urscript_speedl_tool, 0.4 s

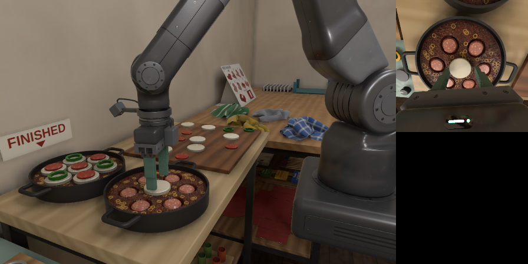R -90 260 531, 0 100 0, 22 0 97, 61. Base. Camera 320, 0 29 96, 100 1 0

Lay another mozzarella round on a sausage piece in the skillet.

speedl(in_tool([0.056, 0.174, -0.026, 0.00, -0.01, 0.00]), a=5)
rq_move(80)
set_base([0.000, 0.000, 0.000])
